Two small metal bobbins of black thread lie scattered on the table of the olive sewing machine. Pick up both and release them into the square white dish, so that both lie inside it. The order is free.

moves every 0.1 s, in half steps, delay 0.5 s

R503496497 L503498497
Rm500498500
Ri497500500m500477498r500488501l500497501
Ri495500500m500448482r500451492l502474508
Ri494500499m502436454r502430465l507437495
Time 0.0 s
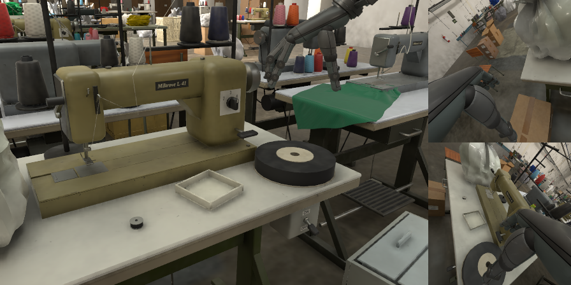C522 R551540440500600500402500522114t518487647i525624648m505625649r485625645l467623622e643446473 L416543278500600500598500478114t518513647i525376648m505376649r485375645l467377622e506534239

Rm503454449r503441437l509429462
Rm502481464r503473445l506454446
Rl502487457
Rm500499493l500500484
Ri499501500m500500495r500500498l500501493
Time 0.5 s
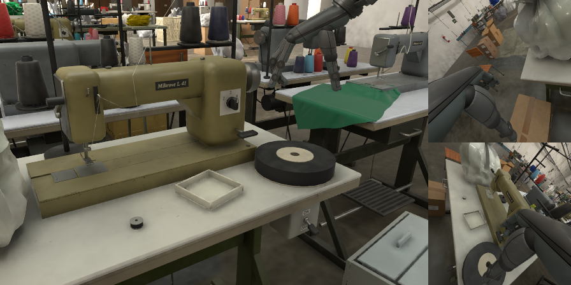C522 R551540440500600500402500522099t518487647i521623648m504584639r485590642l468606629e643446473 L416543278500600500598500478114t518513647i525376648m505376649r485375645l467377622e506534239

R497500497t500503501i499498500
R486502491t500507501i500494500
R475506486t500510501i500491500
R464510477t500511500i500490499 L501498499
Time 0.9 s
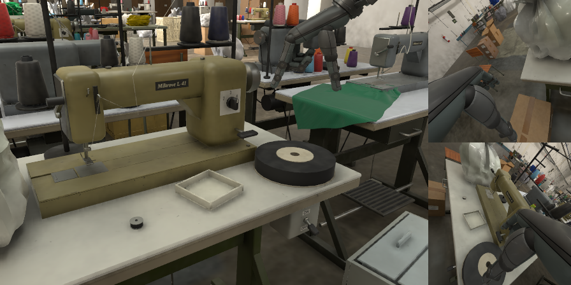C522 R551540440500600500402500522081t518487647i519619649m507552593r488548580l474545576e643446473 L416543278500600500598500478114t518513647i525376648m505376649r485375645l467377622e506534239

R457512473500502500500t500510500i500490500
R451516467t500510500i500490500
R445516464t500511500i500490500
R441518462t500511500i500489500
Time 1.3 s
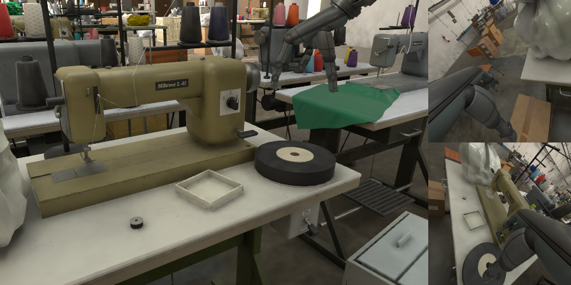C522 R550540439500600500402500522073t518492648i518614650m507552589r488548579l474546571e645450472 L416543278500600500598500478114t518513647i525376648m505376649r485375645l467377622e506534239

R437520461t500511500i500489500
R433522457500502500500t500510500i500495500
R428524455t500510500i500495500
R424524454t500503499i500494499m500500499r500500499
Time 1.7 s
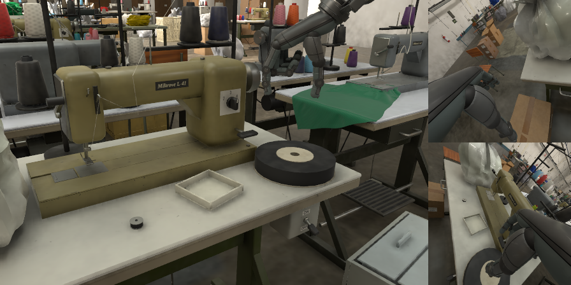C522 R543543436500600500403500523056t518504648i518603649m507552589r488548579l474546571e647480468 L416543278500600500598500478114t518513647i525376648m505376649r485375645l467377622e506534239

R421526451501502501500t501515497i502479496m500500497r500501497l501501497
R417530449t499500500i500498500m501500500r500501500l501500500
R410534445501504501500t500498501i500503501m500500501r500500501
R405538442t499496502i498510502l500500501
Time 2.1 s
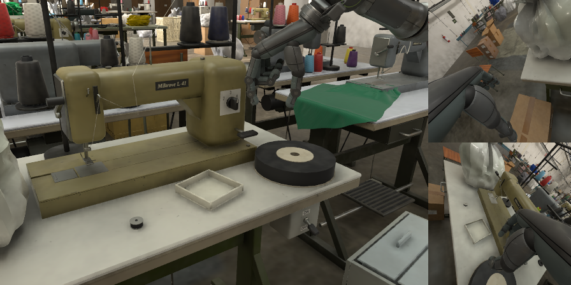C522 R531547429500600499403500523035t518519648i518590649m507552589r488548579l474546571e636511456 L416543278500600500598500478114t518513647i525376648m505376649r485375645l467377622e506534239

R400540438501504499500
R398542438
R398546438
R398550441501504501500
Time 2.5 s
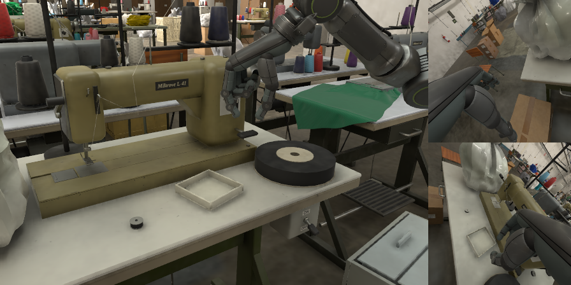C522 R517552421500600500403500524021t518527647i519580648m508552587r488548578l475546570e618536437 L416543278500600500598500478114t518513647i525376648m505376649r485375645l467377622e506534240

R400554441
R402558442
R405564445501504501500
R407568448
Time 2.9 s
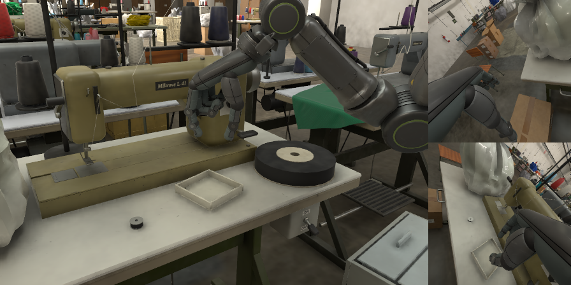C522 R500559411501600499403501526027t518525649i518587649m507552588r488548579l475546571e598551413 L416543278500600500598500478114t518513647i525376648m505376649r485375645l467377622e506534240

R417572455
R433574462503502503500
R452570474
R469564483501504504500
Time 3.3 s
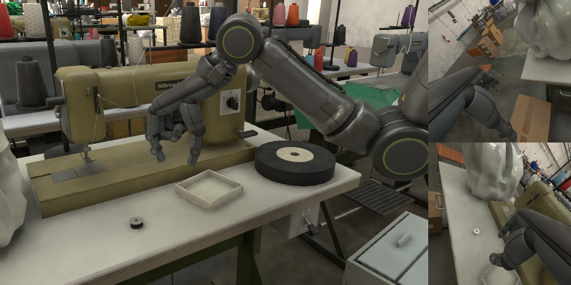C522 R482569401501600499404501527027t518525649i518587649m507552588r488548579l475546571e583555391 L416543278500600500598500478114t518513647i525376648m505376649r485375645l467377622e506534239

R485548493
R494534500500502503500
R500518503
hold
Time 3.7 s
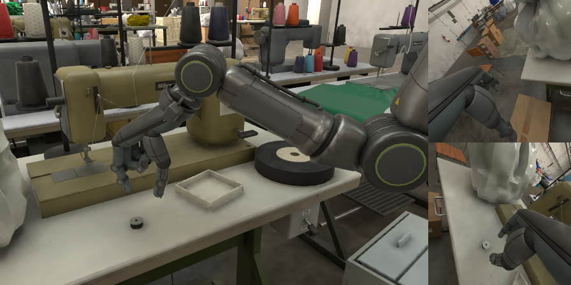C522 R468581393501600500404501529027t518525649i518587649m507552588r488548579l475546571e574554379 L416543278500600500598500478114t518513647i525376648m505376649r485375645l467377622e506534239

hold
hold
hold
hold
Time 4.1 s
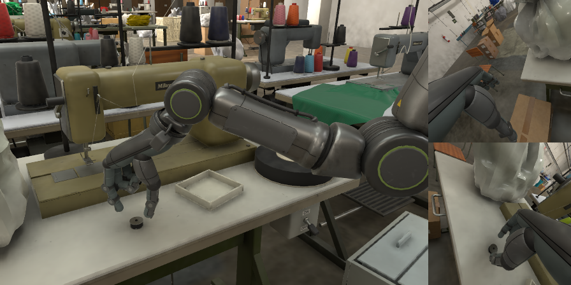C522 R465589391500600500405500530027t518525649i518587649m507552588r488548579l475546571e573554375 L416543278500600500598500478114t518513647i525376648m505376649r485375645l467377622e506534239

hold
R504496501
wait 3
Rt500501500i500499500
R501504501
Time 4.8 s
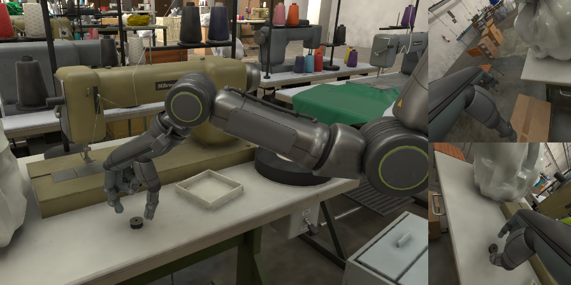C522 R465590391500600500405500530027t518525649i518587649m507552588r488548579l475546571e573554375 L416543278500600500598500478114t518513647i525376648m505376649r485375645l467377622e506534239

R503508503
R504512501
R504512501
R504512501
R504512501
R503512503
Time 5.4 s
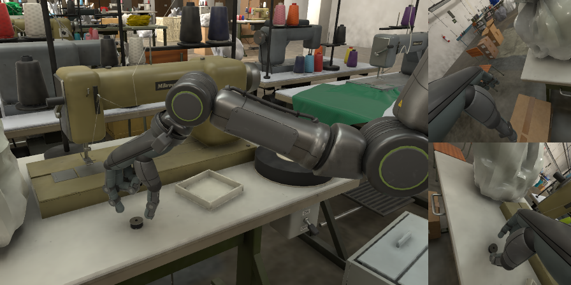C522 R465590392500600500405500530026t518525649i518586649m507552588r488548579l475546571e574554375 L416543278500600500598500478114t518513647i525376648m505376649r485375645l467377622e506534239

R501512501
R501512501
R503512500
R503512500
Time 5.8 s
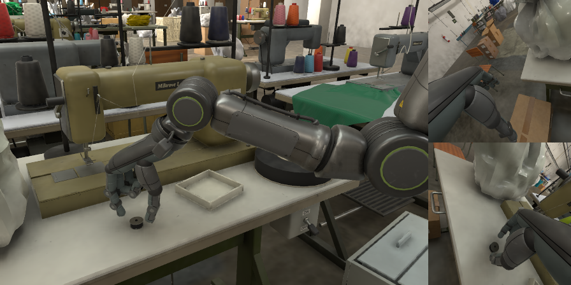C522 R466592392500600500405500530026t518526649i518586649m507552588r488548579l475546571e574554375 L416543278500600500598500478114t518513647i525376648m505376649r485375645l467377622e506534239

R503512500
R503498500t500501499
hold
Ri500499500
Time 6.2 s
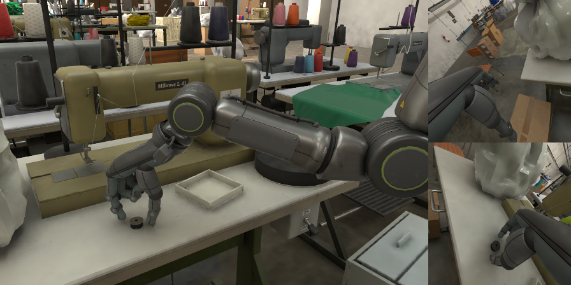C522 R466594392500600500405500530026t518526649i518586649m507552588r488548579l475546571e575554375 L416543278500600500598500478114t518513647i525376648m505376649r485375645l467377622e506534239

hold
hold
hold
Rt500502501i500496500
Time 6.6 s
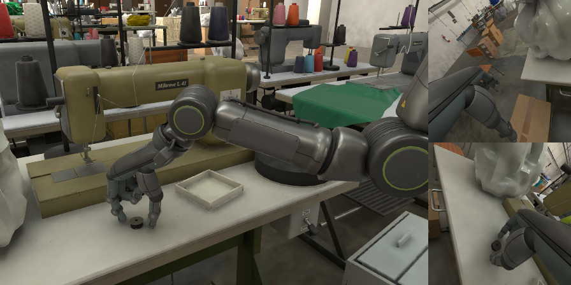C522 R466595392500600500405500530026t517526648i518586649m507552588r488548579l475546571e575554376 L416543278500600500598500478114t518513647i525376648m505376649r485375645l467377622e506534239

Rt500505501i500493500
Rt500508500i500490500
R503500500t500510500i500489500
Rt500506500i500493500
Rt500504500i500494500
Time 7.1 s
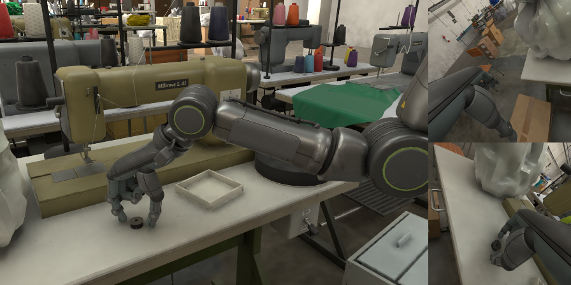C522 R466595392500600500405500530025t518526648i518586649m507552588r488548579l475546571e575555375 L416543278500600500598500478114t518513647i525376648m505376649r485375645l467377622e506534239

Rt501502499i501494499r500500499
Rt501506498i502491497m500500497r500500497l500501497
R503498500m500500496r500500496l501500497
R503490500t500510498i501491498l501501497
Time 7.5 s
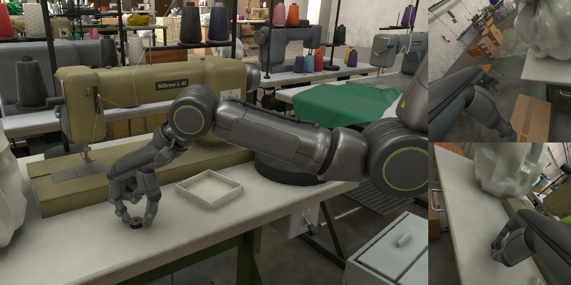C522 R466595392500600500405500530011t518535648i518576650m507552588r488548579l475546571e575555375 L416543278500600500598500478114t518513647i525376648m505376649r485375645l467377622e506534239

R503476503m500500496r500500497l501501497
R507460507t500509498m500500496r500500497
R518446516m500500496r500500497l500500497
R538438530m500500496r500501497l500500497
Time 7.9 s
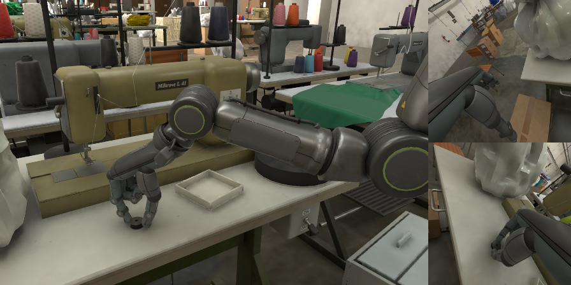C522 R466595392500600500405500530010t518535648i519573650m507552587r488548577l474547569e575555375 L416543278500600500598500478114t518513647i525376648m505376649r485375645l467377622e506534239

R557442547
R576456563m500501497r500501498l500501498
R588474576
R596488582r499501498
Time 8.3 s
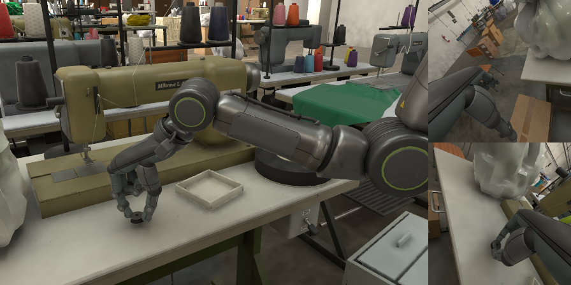C522 R466591393500600500405500530010t518536648i518574650m507552582r488548573l475548566e575555376 L416543278500600500598500478114t518513647i525376648m505376649r485375645l467377622e506534239

R596496582
R591504576
R578512566
R563522553
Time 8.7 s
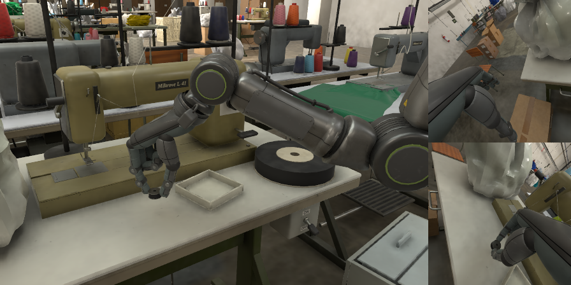C522 R476583401500600500405499530010t518535648i518574650m508553578r488549570l474548563e580555383 L416543278500600500598500478114t518513647i525376648m505376649r485375645l467377622e506534239

R546526539
R529526522
R517520512
hold
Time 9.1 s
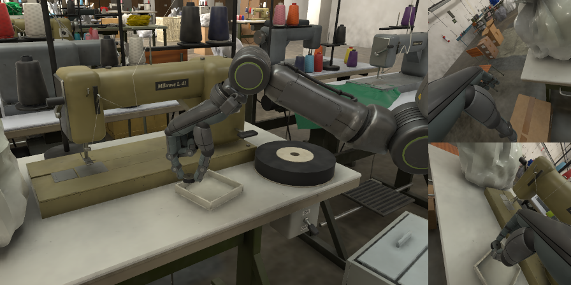C522 R492582414500600500405499530010t518535648i518574650m508553577r488549569l474549562e596555398 L416543278500600500598500478114t518513647i525376648m505376649r485375645l467377622e506534239

hold
hold
hold
hold
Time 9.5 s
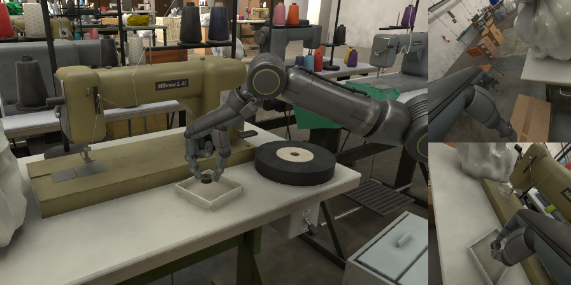C522 R499587421500600500405500530010t518535648i518574650m508553577r488549569l474549562e606553406 L416543278500600500598500478114t518513647i525376648m505376649r485375645l467377622e506534239

hold
hold
R501498496
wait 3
R500502497
R499508493
R497518491
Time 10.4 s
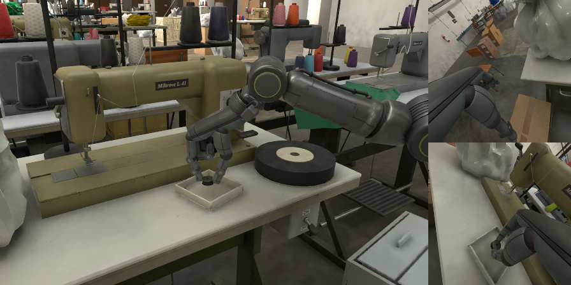C522 R499588421500600500405500530010t518535648i518574650m508553577r488549569l474549562e607553406 L416543278500600500598500478114t518513647i525376648m505376649r485375645l467377622e506534239

R499524493
R501526496499500501500
R501524499
R501518499
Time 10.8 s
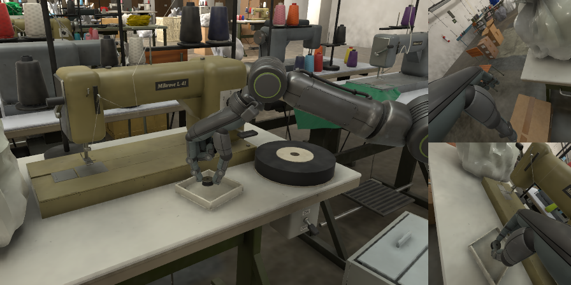C522 R499588421500600500405500530010t518535648i518574650m508553577r488549569l474549562e607554406 L416543278500600500598500478114t518513647i525376648m505376649r485375645l467377622e506534239

R501512499
R501506499
hold
hold
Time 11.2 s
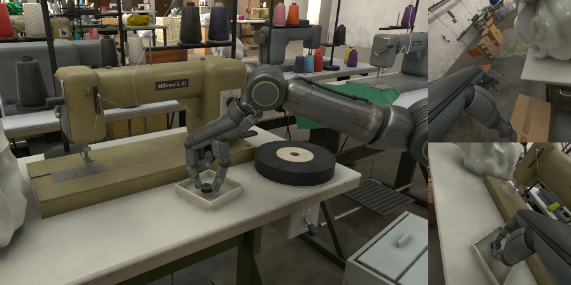C522 R499592420500600500405500530010t518535648i518574650m508553577r488549569l474549562e607554403 L416543278500600500598500478114t518513647i525376648m505376649r485375645l467377622e506534239

Rt500506499i501493498r500501500
R501498499t500502499i500498499
Rt500499500i500501500r500499500
Rr500499500
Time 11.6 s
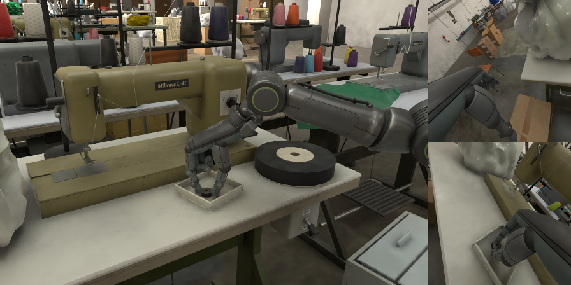C522 R499594420499600499405500530010t518535648i518574650m508553577r488549569l474549562e608555402 L416543278500600500598500478114t518513647i525376648m505376649r485375645l467377622e506534239

Ri500501500
R501496499t500499500i500501500
R501488499t500497500i499503500
R503478500t500494499i499508499m500500502r500499502l500499502
R508462503m500501504r500500504l501498503
R520450509t500498500i500504500m500499508r500499504l501497504
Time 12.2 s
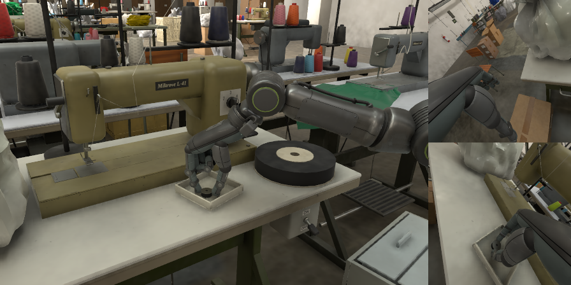C522 R499594420499600499405500530013t518533648i518575650m508553577r488549569l474549562e608555402 L416543278500600500598500478114t518513647i525376648m505376649r485375645l467377622e506534239

R546446522497500500500t500501500m500499505l501498504
R577450536496500501500i500499500m500500503r500500502
R604454549493500501500m500500503r500500502l501500502
R618456555493500501500r500500502l501500502
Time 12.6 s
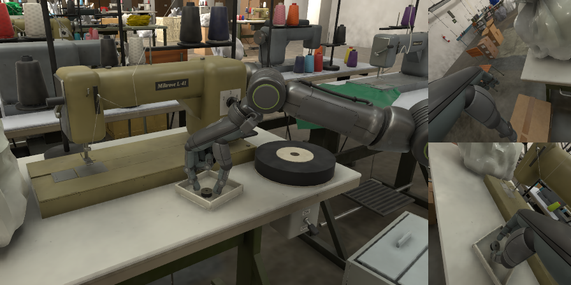C522 R499592420499600499405500530019t518530648i518580650m508553578r488548570l474548563e608554403 L416543278500600500598500478114t518513647i525376648m505376649r485375645l467377622e506534239

R625460560491500503500r500500502
R624462561490500501500m500500502r500500503l500500502
R621466567490500501500i500499500
R612470572490500501500r500500502l500501501
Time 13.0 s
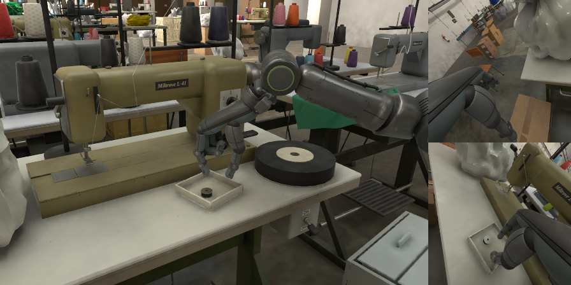C522 R507584424499600498405500530020t518529648i518582650m508553584r488548574l475546568e613552410 L416543278500600500598500478114t518513647i525376648m505376649r485375645l467377622e506534239

R605480585490500501500l500501501
R598488597490500504500
R581500611490500504500
R565508621490500504500
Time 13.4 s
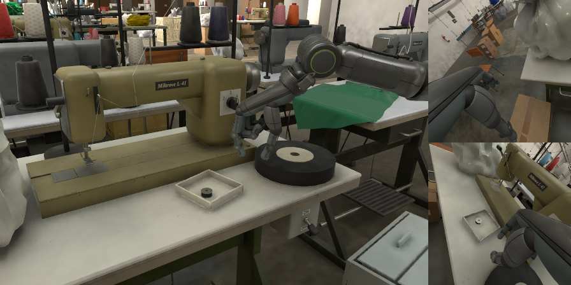C522 R528577434498600494405500530020t518530648i518582649m508552587r488548577l475546570e637536430 L416543278500600500598500478114t518513647i525376648m505376649r485375645l467377622e506534239

R545516624491500503500
R532518619491500503500
R522520615493502501500
R517522612494502503500
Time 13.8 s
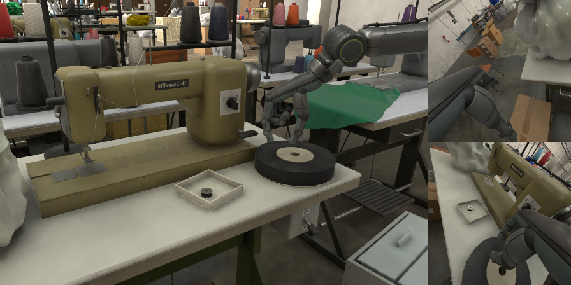C522 R545574449496599488405500530020t518530648i518582649m508552588r488548578l474546571e655508450 L416543278500600500598500478114t518513647i525376648m505376649r485375645l467377622e506534239

R508524615494502503500
R491528617493500504500
R467530618493500504500
R438530608493500504500
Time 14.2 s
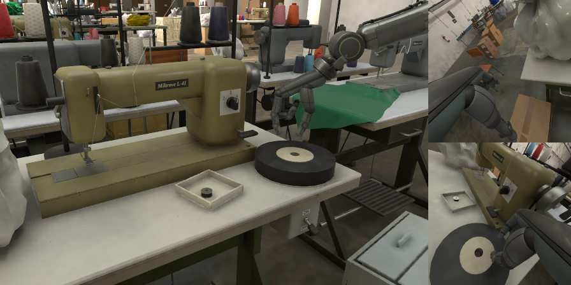C522 R552577467495598482404501529020t518530648i518582649m508552588r488548579l474547571e658490458 L416543278500600500598500478114t518513647i525376648m505376649r485375645l467377622e506534239

R417528592494500503500
R403524572494500503500
R399520557496500501500
R408516540496500501500
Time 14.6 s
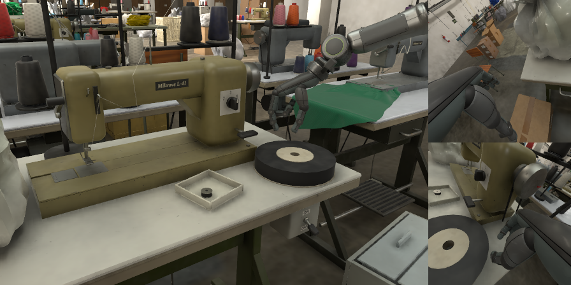C522 R553582489494597477405501530020t518530648i518582649m508552588r488548579l474547571e652492461 L416543278500600500598500478114t518513647i525376648m505376649r485375645l467377622e506534239

R422512529497500500500
R443508516
R463502508
R480498503
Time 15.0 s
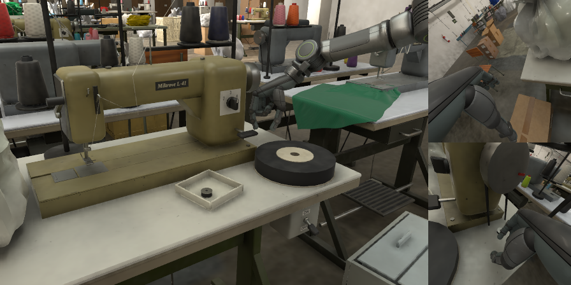C522 R539587505491596472405500530020t518530648i518582649m508552588r488548579l474547571e631505462 L416543278500600500598500478114t518513647i525376648m505376649r485375645l467377622e506534239

hold
hold
hold
R500498494499502501500t500499500i500501500
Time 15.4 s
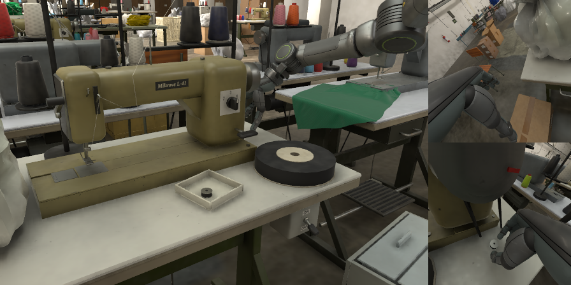C522 R526590510491595470405500530020t518530648i518582649m508552588r488548579l474547571e611510462 L416543278500600500598500478114t518513647i525376648m505376649r485375645l467377622e506534239

R502498493499504501500t500496500i500504500
R502500490497508503500
R500502489494510503500
R499506490493512504500
R500508492493514504500
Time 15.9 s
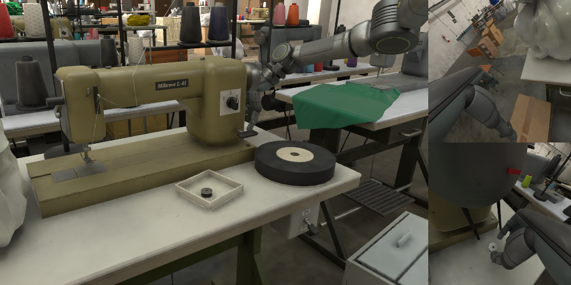C522 R525590511491595470405500530020t518530648i518582649m508552588r488548579l474547571e607511462 L416543278500600500598500478114t518513647i525376648m505376649r485375645l467377622e506534239

R501512496493514504500
R503512497493514504500
R504512499493514504500
R503510497493514504500
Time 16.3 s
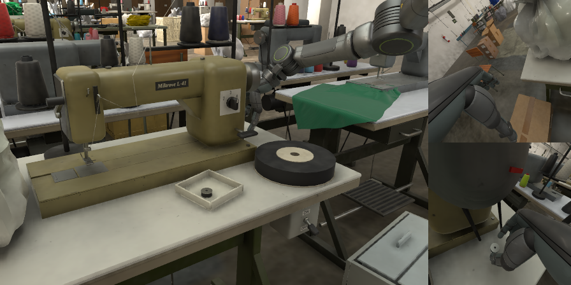C522 R524591509489594469406500534025t518526648i518585650m508552588r488548579l474547571e609511461 L416543278500600500598500478114t518513647i525376648m505376649r485375645l467377622e506534239

R503510497494510503500
R501508499496508501500
R501506499
R501504499
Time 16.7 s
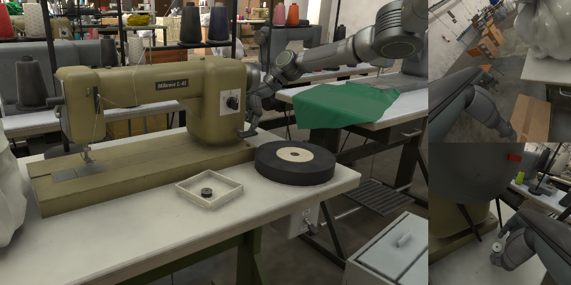C522 R524593509484592465409500542026t518526648i518586650m508552588r488548579l474547571e609513460 L416543278500600500598500478114t518513647i525376648m505376649r485375645l467377622e506534239

hold
hold
hold
Rt500504500i500495499
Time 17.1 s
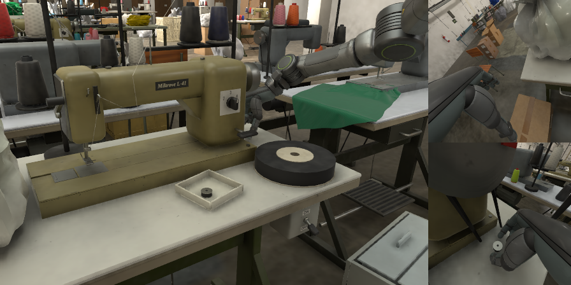C522 R524595509480591463412500547026t518526648i518586650m508552588r488548579l474547571e609515459 L416543278500600500598500478114t518513647i525376648m505376649r485375645l467377622e506534239

Rt500507500i500492500
Rt500511500i500489500
Rt499512500i500489500
Rt499509500i500495500
Rt499499500
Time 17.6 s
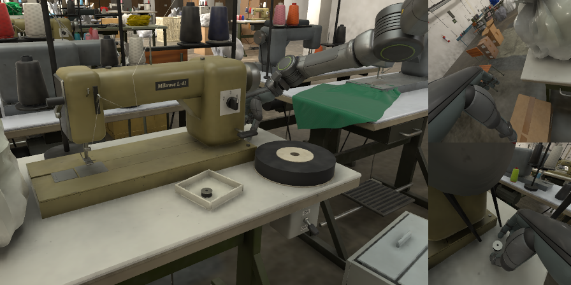C522 R524596509480591463412500548026t518526648i518585649m508552588r488548579l474547571e609515459 L416543278500600500598500478114t518513647i525376648m505376649r485375645l467377622e506534239

Rt500503498i501495498m500499499r500500499l501500499
Rt500504498i501492497m500500496r500500496l501500497
R503494497t500505498i501493498
R501486496t500507499i501493499m500500496r500500496l501500497
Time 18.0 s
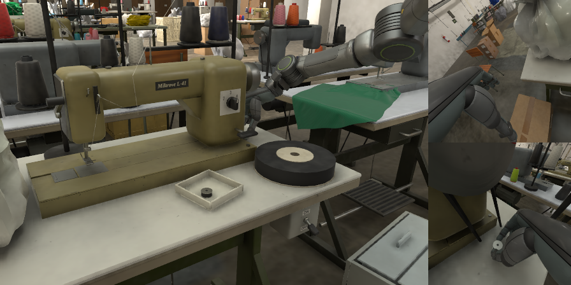C522 R524596509480591463412500548011t518535648i518575650m508552588r488548579l474547571e609515459 L416543278500600500598500478114t518513647i525376648m505376649r485375645l467377622e506534239

R510474496i501495499m500500496r500500497l501500497
R524462493500504503500t500505499i500496499r500500497
R551458487500506500500m500500497r500501498l500501498
R577456478499510501500
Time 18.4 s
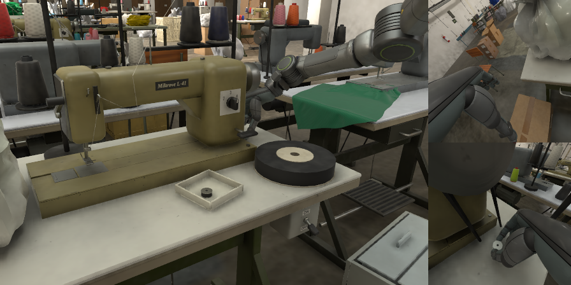C522 R524596509480591463412500548010t519535648i518573649m508552586r488548576l475547569e609515459 L416543278500600500598500478114t518513647i525376648m505376649r485375645l467377622e506534239

R592458463500512500500
R593464440499514501500
R580468419499514501500t500506499i501495499
R561472405499514501500i501494499r499501499
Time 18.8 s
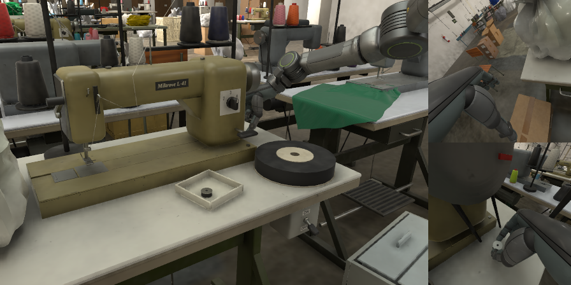C522 R526592509480591464413500549010t518535648i518574649m508552581r488548572l475547566e613513460 L416543278500600500598500478114t518513647i525376648m505376649r485375645l467377622e506534239

R541474399499514501500t501507498i501493498m500500499r499501498l500501499
R527478399499514501500m500500498l500501498
R517482405499514501500r500501498
R513484410499512501500m500500498r500501498
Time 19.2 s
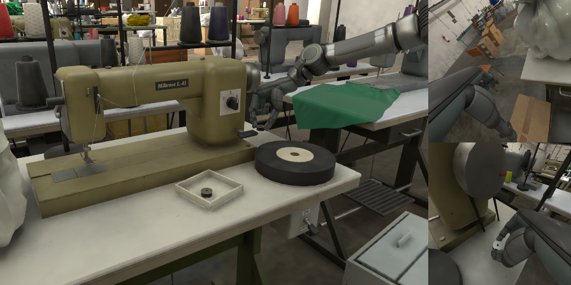C522 R539586504478591465416500554010t518535648i518574649m508552580r489548572l475548565e634505461 L416543278500600500598500478114t518513647i525376648m505376649r485375645l467377622e506534239

R508484411499512501500t500507499l500500499
R505484411499512501500
R501484409499514501500
R498486407497514500500
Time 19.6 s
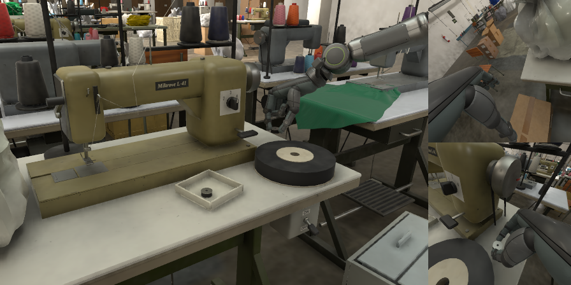C522 R548582486474591468421500562010t518535648i518573649m508552579r488549570l474549564e652497458 L416543278500600500598500478114t518513647i525376648m505376649r485375645l467377622e506534239

R492484391500516500500
R486482377500518500500
R471484372500520500500
R454490378499520501500
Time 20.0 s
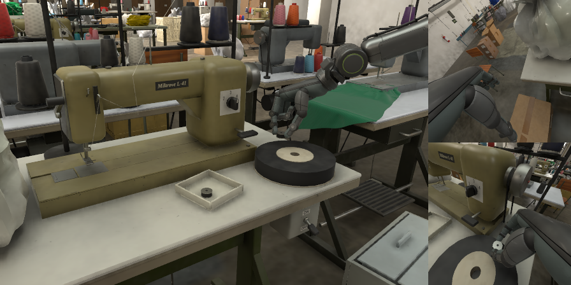C522 R549580471471591469426499567010t518535648i518573649m508552577r488550569l474549562e660496454 L416543278500600500598500478114t518513647i525376648m505376649r485375645l467377622e506534239

R429502393499520501500
R409512410499518501500
R391522428500518500500
R381530440499518499500
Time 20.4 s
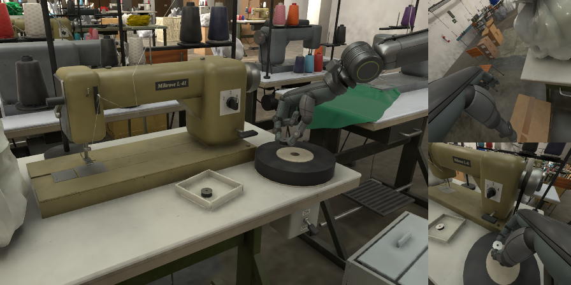C522 R547578453469591472433500574010t518535648i518573649m508552577r488550569l474549562e664504446 L416543278500600500598500478114t518513647i525376648m505376649r485375645l467377622e506534239

R382534453499516499500t501505499i501496499
R387532462500514500500t501506499i501495499m499500501r500500501l501500501
R404528473500512500500t501507499i501494499
R421522479500510500500t501508498l501500500
